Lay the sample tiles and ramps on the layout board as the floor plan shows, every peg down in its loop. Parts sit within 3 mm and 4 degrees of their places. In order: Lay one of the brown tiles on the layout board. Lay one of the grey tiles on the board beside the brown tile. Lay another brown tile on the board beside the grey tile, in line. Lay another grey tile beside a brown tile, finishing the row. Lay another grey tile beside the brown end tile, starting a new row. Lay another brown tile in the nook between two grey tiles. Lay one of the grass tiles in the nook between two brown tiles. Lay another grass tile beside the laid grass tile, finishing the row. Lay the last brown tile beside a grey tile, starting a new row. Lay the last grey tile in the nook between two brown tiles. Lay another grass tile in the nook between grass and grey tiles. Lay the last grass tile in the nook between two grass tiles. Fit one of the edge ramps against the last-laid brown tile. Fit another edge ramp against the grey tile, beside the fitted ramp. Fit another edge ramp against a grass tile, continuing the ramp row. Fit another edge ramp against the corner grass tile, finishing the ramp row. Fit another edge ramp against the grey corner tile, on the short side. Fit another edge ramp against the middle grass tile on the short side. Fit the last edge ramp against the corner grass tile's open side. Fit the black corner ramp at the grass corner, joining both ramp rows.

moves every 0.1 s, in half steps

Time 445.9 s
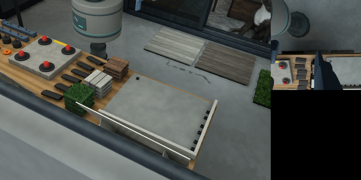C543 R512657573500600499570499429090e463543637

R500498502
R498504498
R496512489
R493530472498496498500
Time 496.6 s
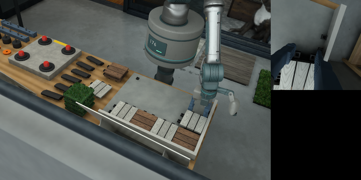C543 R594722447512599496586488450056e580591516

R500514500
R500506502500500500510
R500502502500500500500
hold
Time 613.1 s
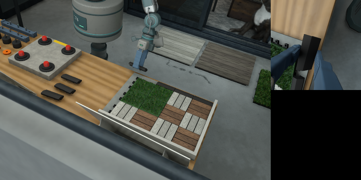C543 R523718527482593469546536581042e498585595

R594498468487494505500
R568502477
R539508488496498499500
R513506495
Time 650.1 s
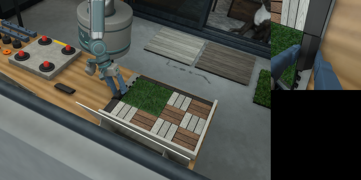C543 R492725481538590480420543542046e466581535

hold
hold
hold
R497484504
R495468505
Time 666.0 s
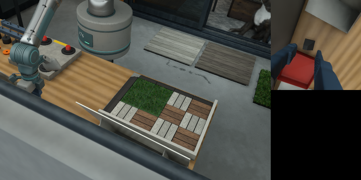C543 R408710441501600500530499595053e434609525

R493542496
R500518502
hold
hold
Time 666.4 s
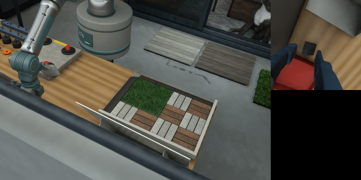C543 R407716440500600500529500596053e433614523

R500498502
R500500502
R502512502
R505524503
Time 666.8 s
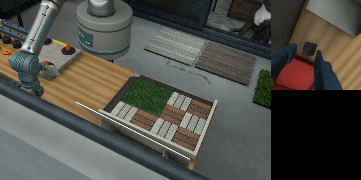C543 R407717440500600500529500596053e433615523

R505540503
R504546503
R502538502
R500522502
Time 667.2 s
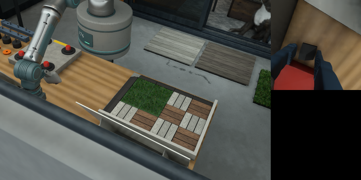C543 R408727440500600500529500596053e433621522

R500506502
hold
hold
R500496502500500498460
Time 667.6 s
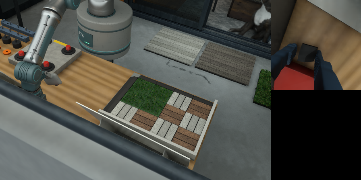C543 R408728439500600500529500596053e433622521

R500496502500500498460
R499498504500500500460
R501496504500500500460
R501496504500500500490
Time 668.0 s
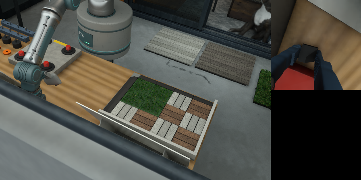C543 R408728439500600500529499596042e433622521

R502496502498500500490
R502496502498500500490
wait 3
R499496504
hold
hold
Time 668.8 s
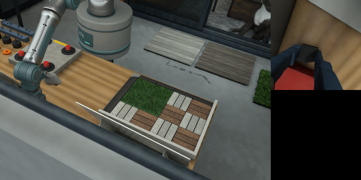C543 R407728439501600500529500596042e433622522

hold
R501482504
R501464504
R508434510
R517412516
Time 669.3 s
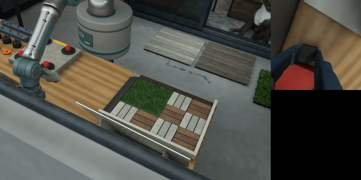C543 R408721440500600500529500596042e433616523

R537402530498500502500
R552408545498502502500
R568422559496504501500
R577438564496504501500
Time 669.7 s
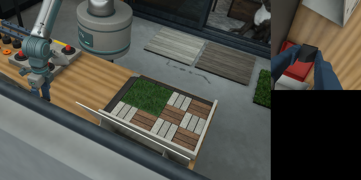C543 R418703448499600496530504595042e440592531

R584454568493504503500
R588464571493504503500
R589474573494504501500
R589480573496504501500
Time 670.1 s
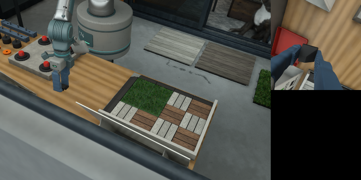C543 R437696462497599490533510594042e450574542

R589486573496506501500
R589490573493506503500
R589494575493504503500
R591496575493504503500
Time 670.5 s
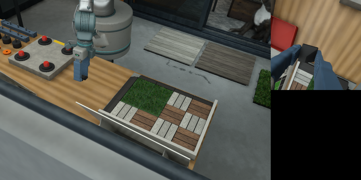C543 R456694477494599485536516592042e461563553

R591498575494504501500
R589500575494504501500
R589502575493504503500
R591502573493504503500
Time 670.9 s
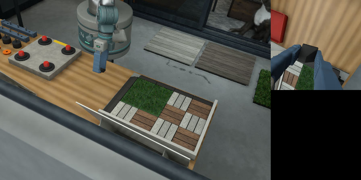C543 R475695492491598480539522590042e471557562

R591502573493504503500
R589502575494504501500
R589506575494504501500
R589512575493506503500
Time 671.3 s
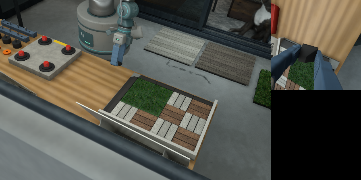C543 R494696507488596475541528587042e482554570

R587520573493506503500
R585528572495504503500
R582540568495504503500
R575554564496504501500
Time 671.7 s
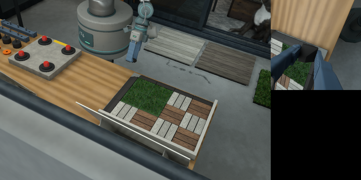C543 R512702521484594471543533584042e497557573

R559570551496502501500
R542578537498502500500
R522566521
R508542510
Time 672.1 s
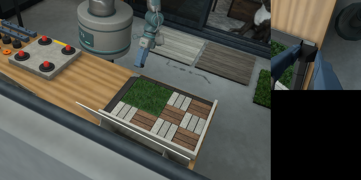C543 R522717529482594469544535582042e512567570

R499518504
hold
hold
R498498502
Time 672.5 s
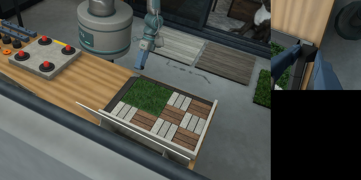C543 R523719529483594470544535583042e513569568

R498500500
R493502493
R489506484498500500500
R485514473
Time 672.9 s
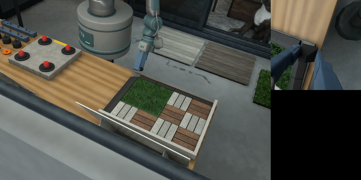C543 R521721526483594469544535582042e513570567

R486520469498500498500
R491518476
R496512487
R499506496
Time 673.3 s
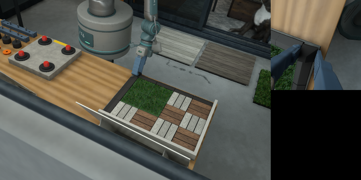C543 R520724521484594469545535582042e512573562

R500506500498500500511
hold
hold
hold
hold
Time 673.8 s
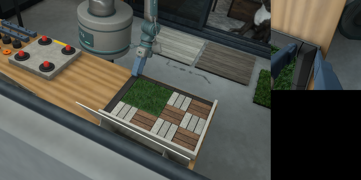C543 R520725521484594468545535582053e513574561

hold
hold
hold
R498500500
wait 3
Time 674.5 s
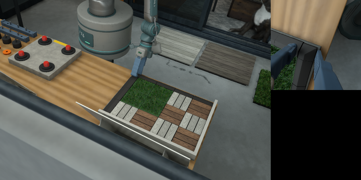C543 R520726521484594468545535582053e513574561

R499486504
R501472506
R498452512502500498500
R494436517507500497537
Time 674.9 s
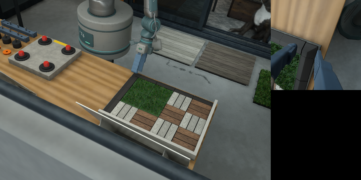C543 R519719522485594469545534583053e510570564

R487428524513500495500
R483428531520500492500
R482428537523500488500
R484426540525500489500
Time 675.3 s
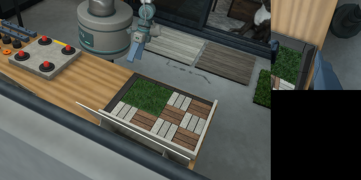C543 R516703529492598482547520586090e497557573

R482426541525500489500
R483428542525500489500
R484434540522500490500
R488450530516500493500
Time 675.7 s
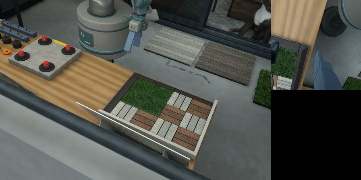C543 R513689537500600498547502588090e484549583

R492470519
R496486509
hold
hold
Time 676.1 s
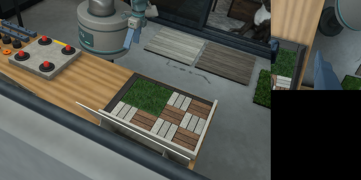C543 R512687538500600499547500588090e482547586

hold
hold
hold
hold
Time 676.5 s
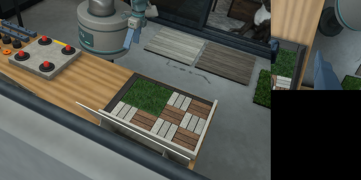C543 R512687538500600500547500588090e482547586

hold
hold
hold
hold
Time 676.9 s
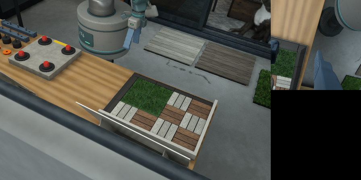C543 R512687538500600500547500588090e482547586

done
